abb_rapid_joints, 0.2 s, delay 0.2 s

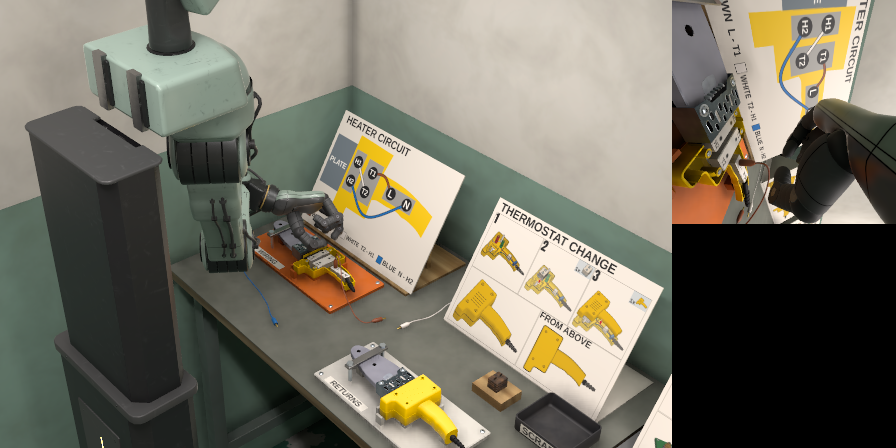R joints -52 28 58 -67 -95 41, 567 266 112, 7 -78 -62, 98 -5 18, 6, tips 22 38 129, 24 74 131, 8 52 89, -14 48 80. Torso joints 739. Camera -674 -1139 1396, 56 62 -55, 74 -67 -1
MoveAbsJ [-51.8,27.7,58.0,-66.6,-94.6,40.6], vmax, fine, tool0;
g_MoveTo 6.2;
Set_thumb [22.0,38.0,129.0];
Set_index [23.9,74.3,130.8];
Set_middle [8.1,52.3,89.4];
Set_ring [-13.8,48.1,79.6];
Set_torso [738.7];

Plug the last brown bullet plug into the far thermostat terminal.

MoveAbsJ [-48.5,28.1,61.3,-63.7,-100.3,51.6], vmax, fine, tool0;
g_MoveTo 6.4;
Set_thumb [22.2,37.7,128.9];
Set_index [23.9,74.2,130.7];
Set_middle [8.1,52.4,89.7];
Set_ring [-13.8,48.7,79.2];
